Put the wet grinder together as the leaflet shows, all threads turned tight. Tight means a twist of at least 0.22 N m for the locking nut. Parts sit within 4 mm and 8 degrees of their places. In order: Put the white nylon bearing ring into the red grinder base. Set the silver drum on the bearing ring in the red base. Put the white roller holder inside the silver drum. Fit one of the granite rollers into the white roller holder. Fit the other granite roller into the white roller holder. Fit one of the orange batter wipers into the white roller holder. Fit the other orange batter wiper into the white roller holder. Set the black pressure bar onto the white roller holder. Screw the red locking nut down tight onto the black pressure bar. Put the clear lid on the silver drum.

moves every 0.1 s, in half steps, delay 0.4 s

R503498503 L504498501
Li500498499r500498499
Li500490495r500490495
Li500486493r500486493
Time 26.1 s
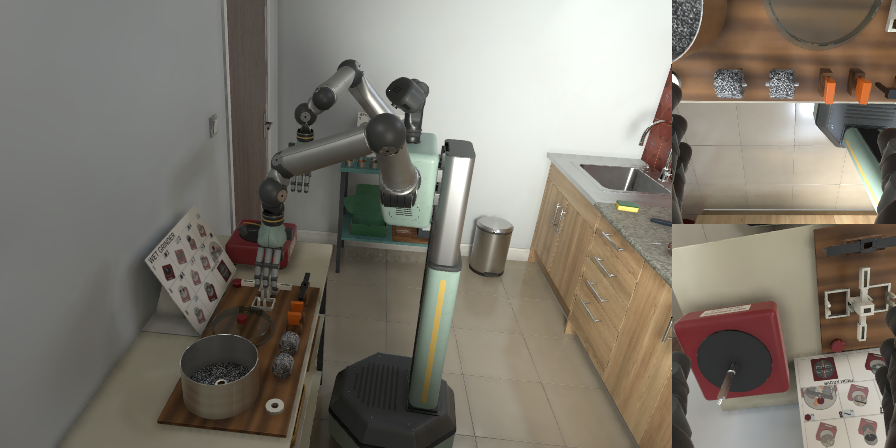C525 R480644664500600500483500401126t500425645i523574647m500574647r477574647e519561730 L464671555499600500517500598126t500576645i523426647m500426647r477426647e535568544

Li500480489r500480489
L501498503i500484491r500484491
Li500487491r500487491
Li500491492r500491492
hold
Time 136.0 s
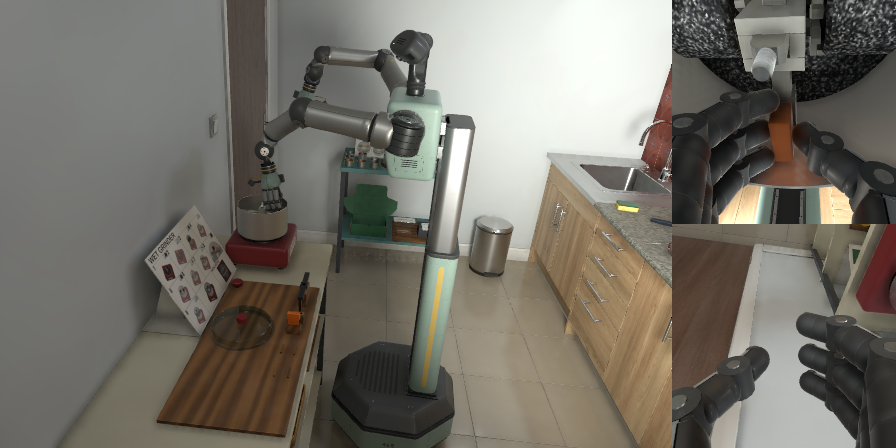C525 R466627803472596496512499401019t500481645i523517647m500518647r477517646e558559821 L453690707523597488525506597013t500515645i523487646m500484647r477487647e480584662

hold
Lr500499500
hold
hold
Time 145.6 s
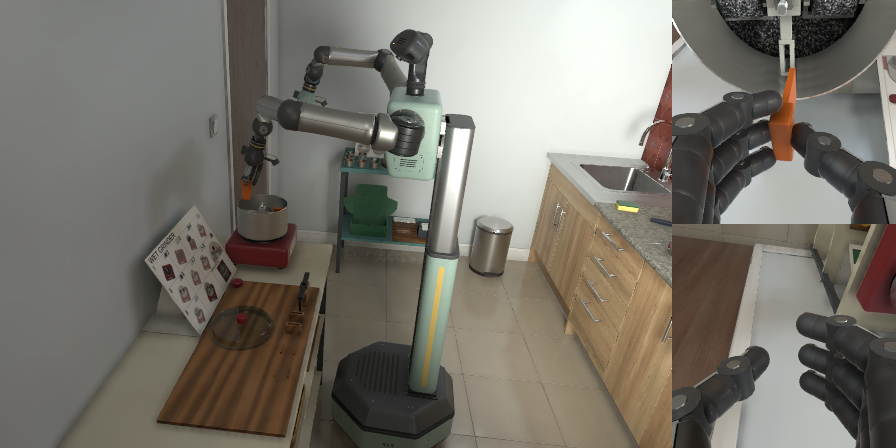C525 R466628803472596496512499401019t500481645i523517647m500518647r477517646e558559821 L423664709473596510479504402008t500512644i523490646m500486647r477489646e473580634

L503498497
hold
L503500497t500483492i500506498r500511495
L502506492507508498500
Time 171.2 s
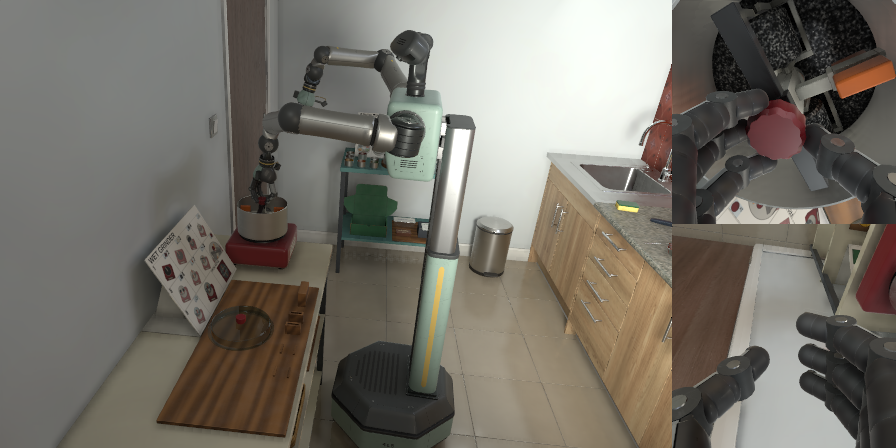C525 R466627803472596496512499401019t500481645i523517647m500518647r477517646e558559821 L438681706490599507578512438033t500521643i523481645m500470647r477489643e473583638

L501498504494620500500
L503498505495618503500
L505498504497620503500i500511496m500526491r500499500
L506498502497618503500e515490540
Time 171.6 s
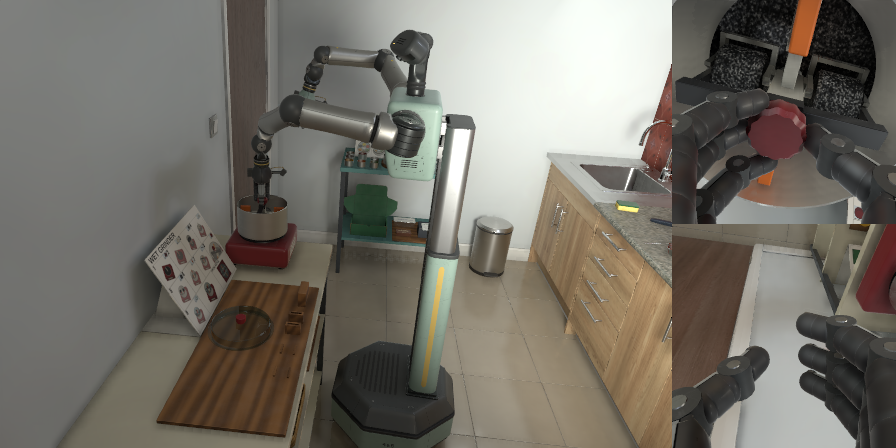C525 R466627803472596496512499401019t500481645i523517647m500518647r477517646e558559821 L437681706498600509501509400032t500521643i523481645m500471646r477490643e474577641

L508498500496616505500t500477491i500509497m500525492r500497501e505508523
L509498499498618506500m500524492e497522510
L509498497499618504500t500477491i500508497e493526496
L508498494501618504500t500477491m500523493r500499500e494520494
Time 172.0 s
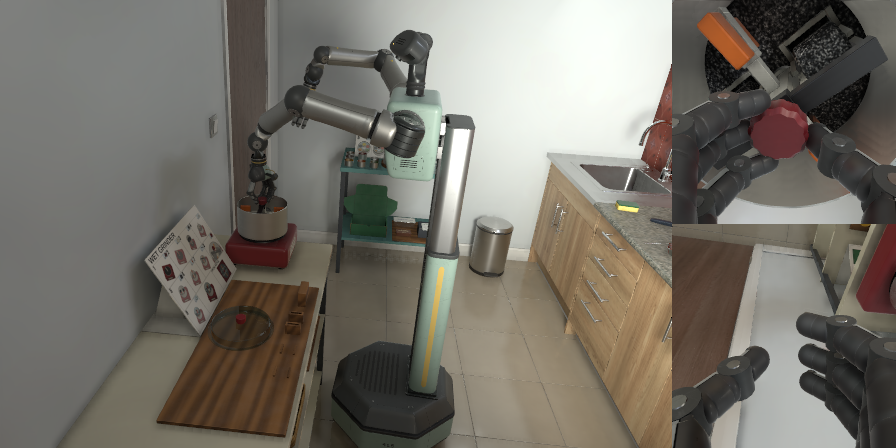C525 R466628803472596496512499401019t500481645i523517647m500518647r477517646e558559821 L436681708503600504423505437033t500522644i523482645m500472646r477490643e478572651

L506498494501620504500i500507497m500522493r500503498e499502502
L504498493499618502500
L504498493499616502500
L502498492499616502500i500507498r500501500e510484516
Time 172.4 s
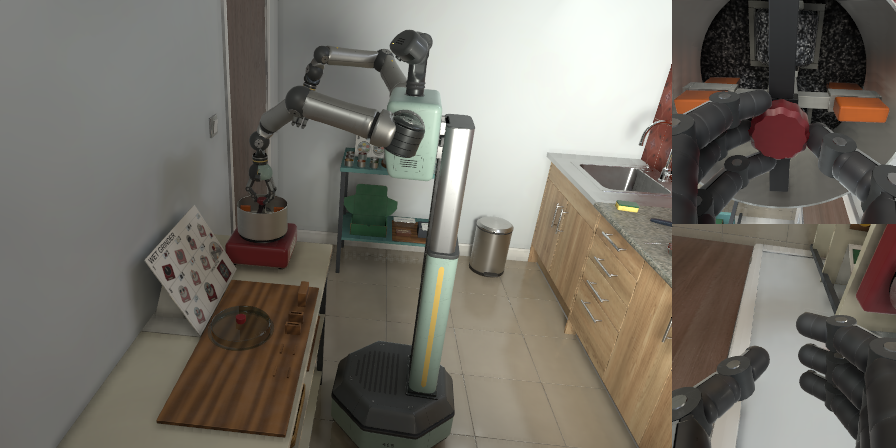C525 R466627803472596496512499401019t500481645i523517647m500518647r477517646e558559821 L437681708501600500402501518033t500523645i523483645m500473646r477488644e478574653

L500498492499614502500e505494510
L499496491500612500500e501502504
L498498493500614500500e501504504
L496498492502614501500e501502504
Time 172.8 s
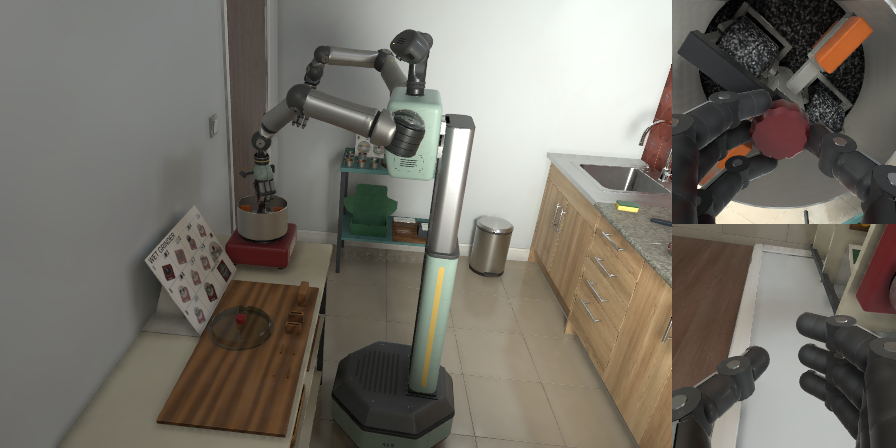C525 R466627803472596496512499401019t500481645i523517647m500518647r477517646e558559822 L438681709500600500451500587033t500523645i523483644m500473646r477490643e478571654

L495496494501612503500e501500504
L495496496499616502500
L495498496500588500500
L494496498502542501500
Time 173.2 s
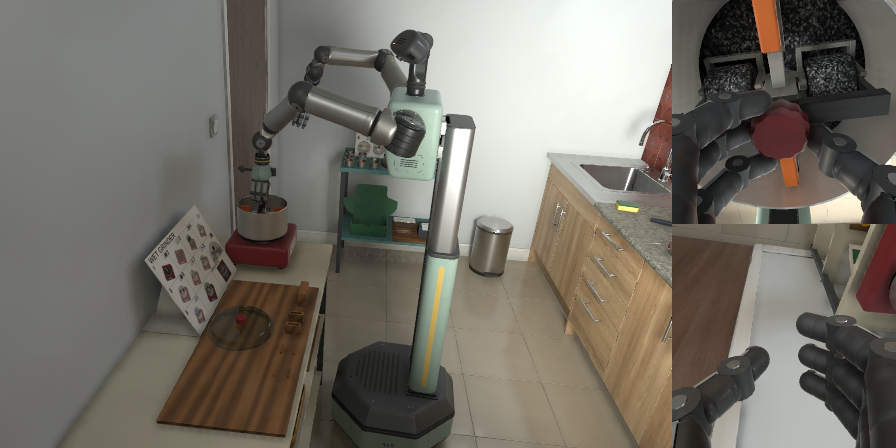C525 R466627803472596496512499401019t500481645i523517647m500518647r477517646e558559821 L438681708500600500535500594033t500523645i523483645m500473646r477489643e479570655

hold
hold
Lt500482494i500504499m500517496r500499500
Lt500494498i500501499m500506499r500499500
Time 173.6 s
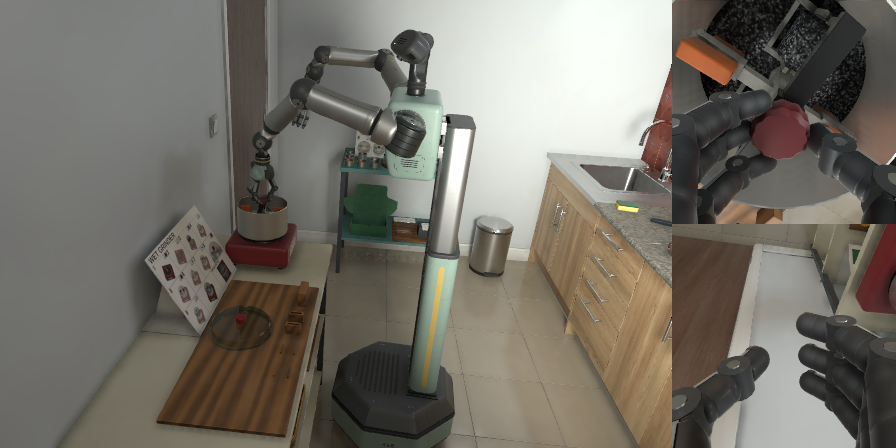C525 R466627803472596496512499401019t500481645i523517647m500518647r477517646e558559821 L438681708500600499590500544033t500523645i523483645m500473646r477490643e480568656

Lt500501500i500499500m500499500e496512499
hold
Li500499500m500499500r500499500
L498498499500492500500t500499499i500498500m500499500r500498500
L498498499499452502500t500501499i500496500m500497500r500495500e488530490
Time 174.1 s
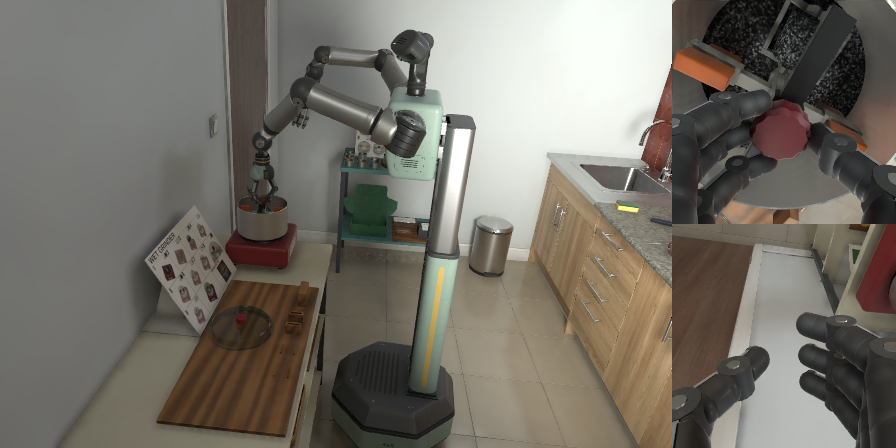C525 R466627803472596496512499401019t500481645i523517647m500518647r477517646e558559821 L438681708500600500592500539034t500524645i523483645m500473646r477489643e481567656

L500498500501410503500t500505499i500491501m500493500r500486502
L499498497502390501500t500509500i500488502m500491501r500478503
L501498496500384500500t500508500m500494501r500477503
L503498497500382500500t500504500i500493501r500488502
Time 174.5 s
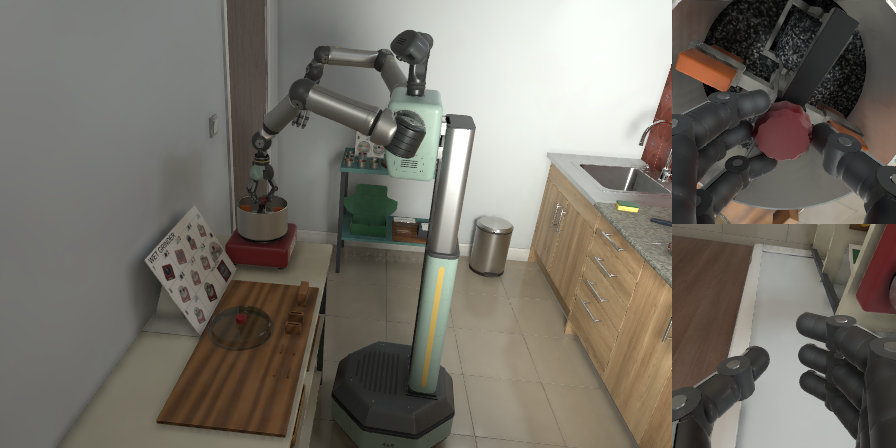C525 R466627803472596496512499401019t500481645i523517647m500518647r477517646e558559821 L438681708500600500592500540038t500527645i523482645m500471646r477489643e480568656

L506498495500388500500m500501500r500497501
L504500495500384500500i500498500r500502500
L503500497499388502500m500503500
L501498496499386502500m500503500
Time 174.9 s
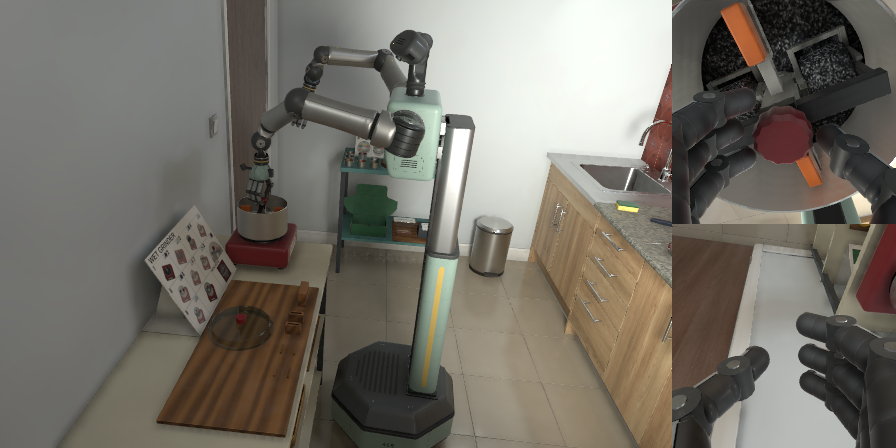C525 R466628803472596496512499401019t500481645i523517647m500518647r477517646e558559821 L437681708500600500539500592052t500533645i523471646m500464647r477470646e477576651

L503498499500386500500m500503500r500501500e497524501
L503500499500388500500e500510506
L503498497500386500500e500506506
L503498497500386500500e500504506
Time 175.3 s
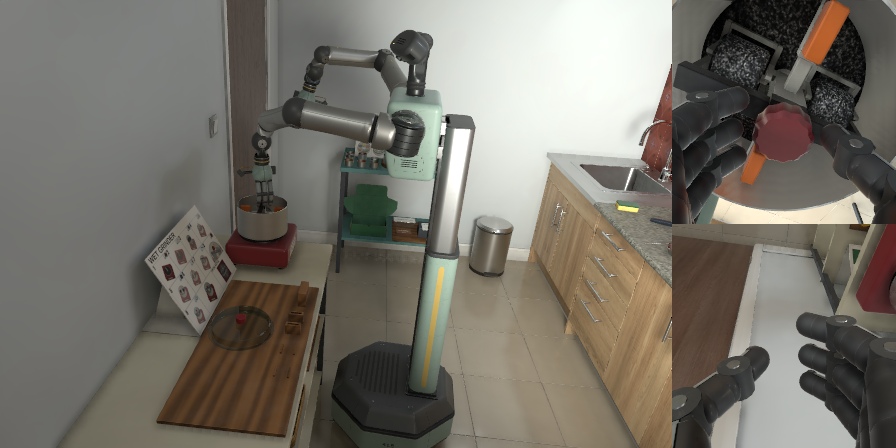C525 R466627803472596496512499401019t500481645i523517647m500518647r477517646e558559821 L437681708499600500458500591052t500534645i523468646m500464647r477467646e475582648

L503498497500384500500e501502504
L503500497500386500500e501504504
L501498498499386502500e500504506
L501496498499384502500e501500509
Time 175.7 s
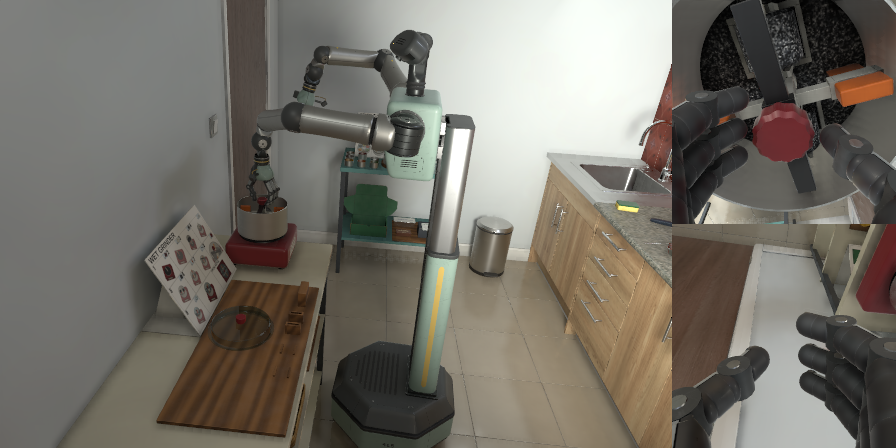C525 R466627803472596496512499401019t500481645i523517647m500518647r477517646e558559821 L437681708500600500404500528050t500534645i523468646m500467647r477467646e475585648

L503498497502384501500e503500505
Re494500498 L505498497502388501500e503504503
L503498497500386500500e501504509
L501498496500384500500e500500506
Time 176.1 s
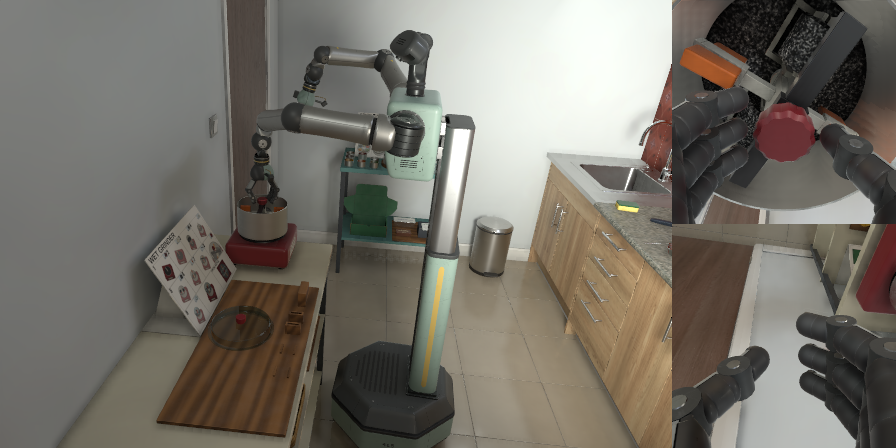C525 R466627803472596496512499401019t500481645i523517647m500518647r477517646e558559821 L437681708499600500416499446050t500534645i523468646m500467647r477467646e475585648

L503502497500386500500e500508506
L503498499502384501500e501502504
L503498497502388501500t500498500i500501500m500502500r500501500e503504505
L504498495500386500500t500495500i500505500m500506500r500505500e503500509
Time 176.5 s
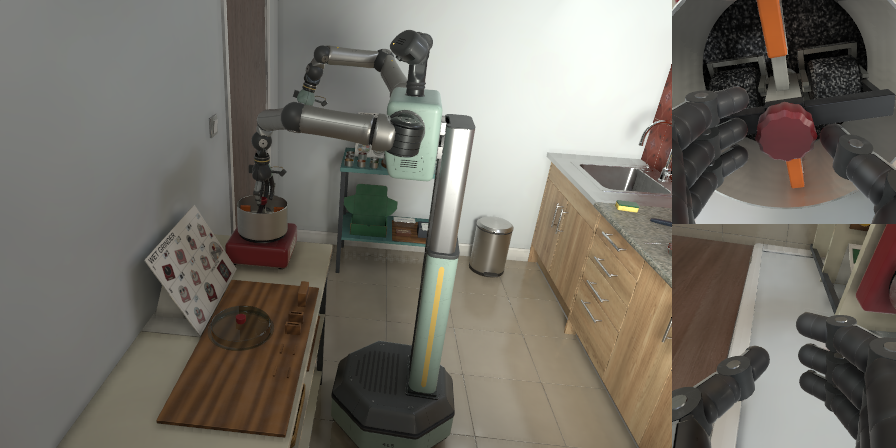C525 R466627803472596496512499401019t500481645i523517647m500518647r477517646e558559821 L437681708499600500485500401050t500534645i523468646m500467647r477467646e475585648

L503498497500392500500t500492500r500508500
L501494498501434503500t500495500m500505500r500505500
L504502495500476500500t500495500i500505500m500506500r500505500
Lt500495500i500505500m500505500r500504500
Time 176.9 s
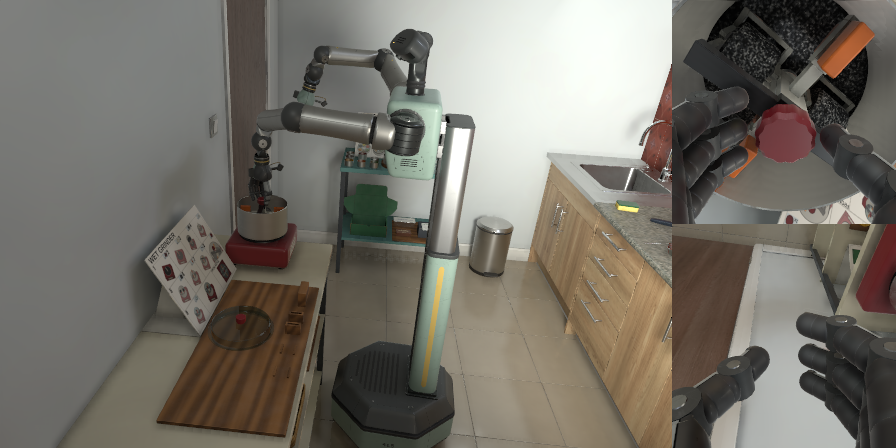C525 R466628803472596496512499401019t500481645i523517647m500518647r477517646e558559821 L437681708499600500564501423049t500534645i523468646m500467647r477468646e475585648

Lt500499500i500501500m500501500r500501500
L503498499500510500500t500489497i500504499m500506498r500504499
L503498499500550500500t500478492i500509497m500512496r500509497e503486509
L501498498500594500500t500473489i500512496m500516495r500512496
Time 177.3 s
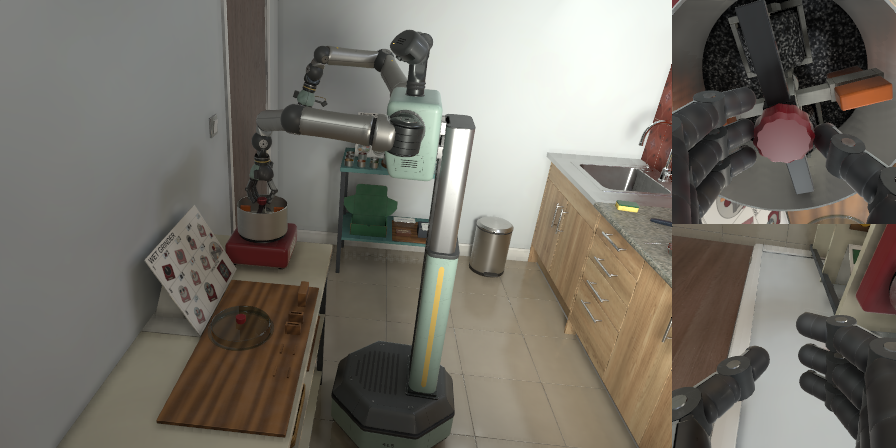C525 R466627803472596496512499401019t500481645i523517647m500518647r477517646e558559821 L437681708499600500594501465038t500529645i523473646m500473647r477474646e474587647

L499498497500616500500t500476490i500508497r500509497
L498496499502620501500t500478491i500505499m500518495r500506499e508466515
L498496499502620501500t500481494i500500501m500517496r500502501
L497496501500620500500t500483494i500499501m500516496r500501500
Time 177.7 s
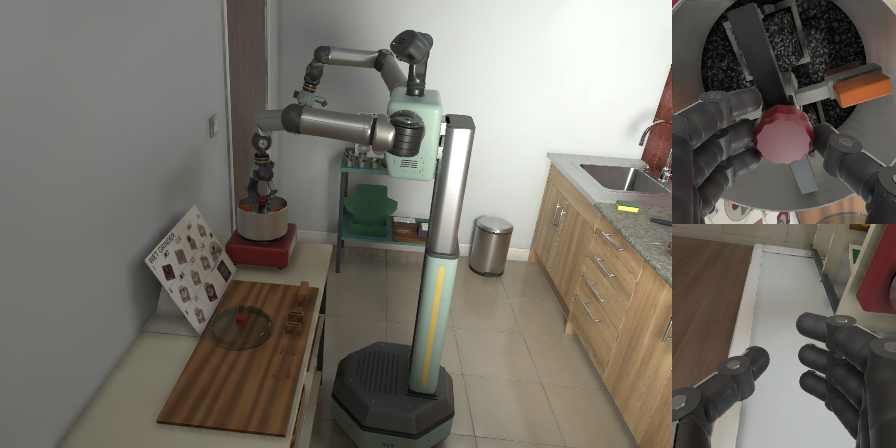C525 R466627803472596496512499401019t500481645i523517647m500518647r477517646e558559821 L438681708500600500588500452035t500526645i523478645m500474647r477478645e475585648

L499496502500620500500t500485495i500498501m500513497r500499500
L499496502500620500500t500488496i500497501m500511497r500498500
L501496503500618500500t500490497i500496501m500510498r500498501e514472528
L501496503500616500500t500491498m500511498r500498501
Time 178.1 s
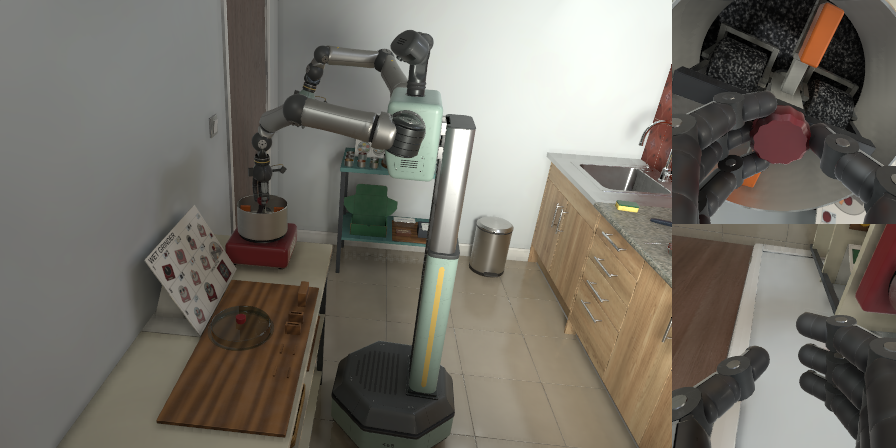C525 R466627803472596496512499401019t500481645i523517647m500518647r477517646e558559821 L438682707500600500519500402034t500524644i523486643m500473647r477484644e476578649

L503496503500616500500m500513498e509488518
L504496501500616500500m500512498e502502507
L504498501500616500500i500499501m500511498e501504504
L504498501500616500500t500491498i500498501m500510498e502502507
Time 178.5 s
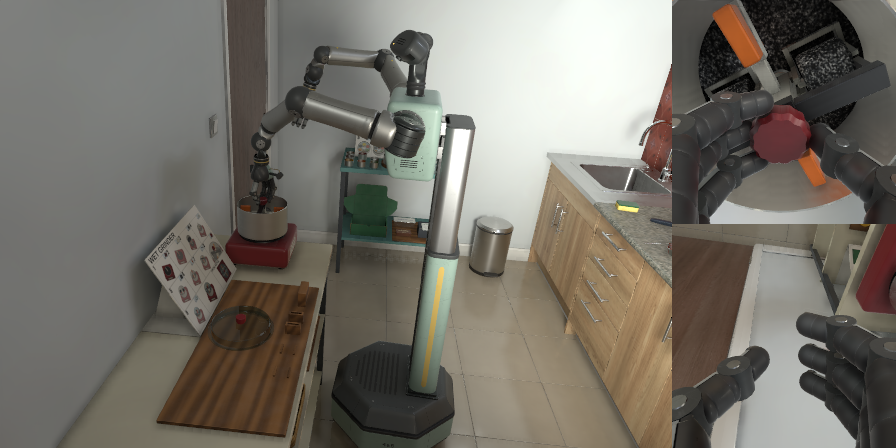C525 R466627803472596496512499401019t500481645i523517647m500518647r477517646e558559821 L437682707500600500437500422035t500524644i523483644m500472647r477483645e478572653

L504498501500616500500t500492498m500509498r500499500e502504507
L504498499500614500500t500493498e502504507
L506498500500616500500t500494498i500499500m500508498r500498500e501504504
L505498497500614500500i500499500e501502504
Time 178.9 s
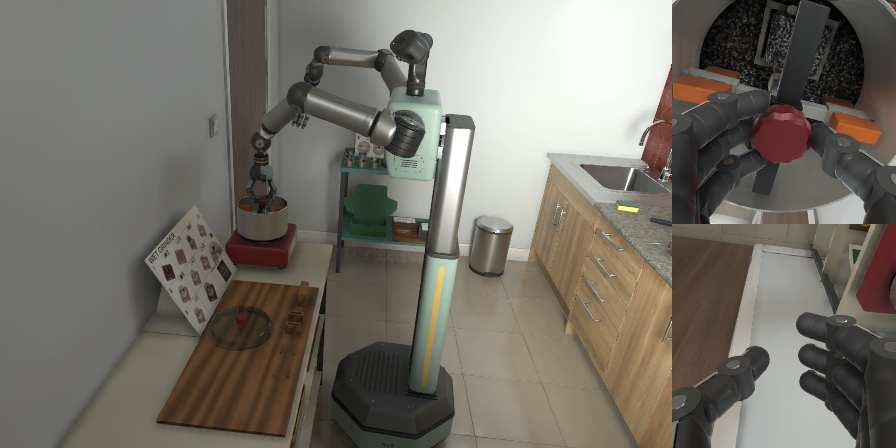C525 R466627803472596496512499401019t500481645i523517647m500518647r477517646e558559821 L437682707500600500400500495035t500525645i523482645m500473647r477482645e479570654

L505498497500616500500e501502504
L505498497500616500500t500492498m500509498r500501500e500506506
L505498497500614500500t500489497i500501500m500510498r500502500e499508504
L503498497500614500500i500502500e499510504
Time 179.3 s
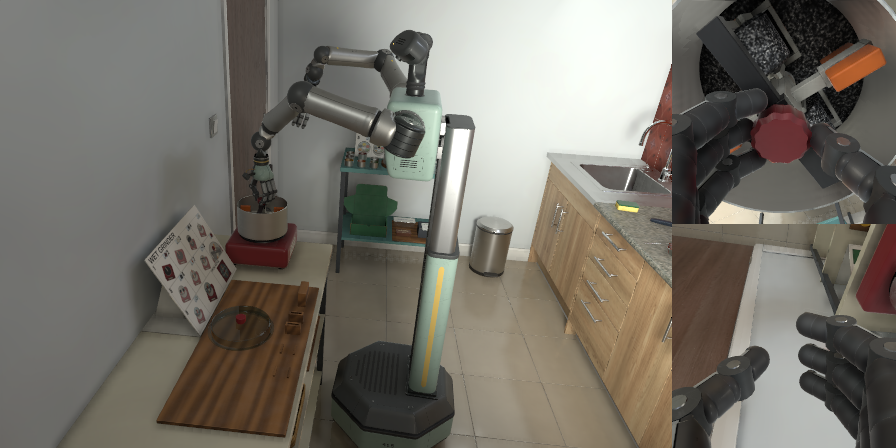C525 R466627803472596496512499401019t500481645i523517647m500518647r477517646e558559821 L437682708499600500431500572035t500526645i523480646m500473647r477481645e479570654

L504498495500612500500t500489497m500511497r500502500e500506506
L502498494500612500500t500490497e502502507
L502498494500616500500t500494498m500507498
L502498494500618500500t500498500i500499500m500502500r500499500
